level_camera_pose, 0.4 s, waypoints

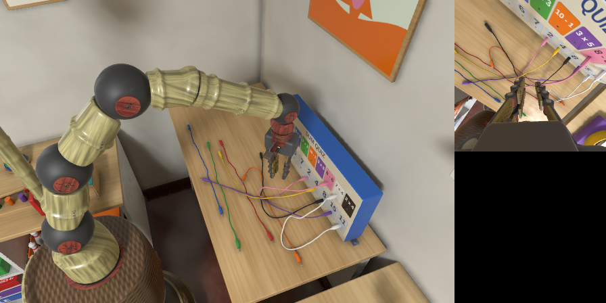R 130 802 658, 3 100 3, 86 -1 -51, 24. Camera 989, -4 72 69, 100 6 0
R532701415503600503586499449024

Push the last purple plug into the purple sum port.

R516705421501600503600499495024
